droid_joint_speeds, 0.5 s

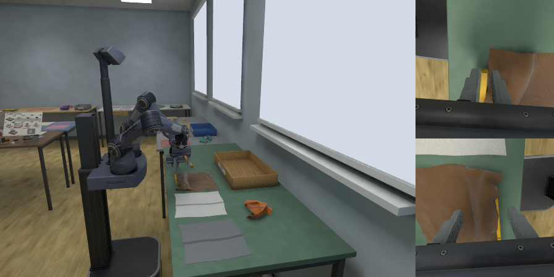R joints 38 45 63 115 -64 70 -33, 405 -171 142, 0 1 -100, -100 -2 0, 70. L joints -62 64 -40 111 38 31 -86, 367 4 36, 0 2 -100, 100 5 0, 19. Torso joints 595. Base. Camera 312 -1622 688, 17 95 -25, 99 -17 0

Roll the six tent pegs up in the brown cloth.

[0.00, 0.00, 0.00, 0.00, 0.00, 0.00, 0.00, 0.37, 0.61, -0.52, 0.28, 0.26, 0.10, -0.22, -0.65, 0.63, -0.001, 0.000, 0.000, 0.000]
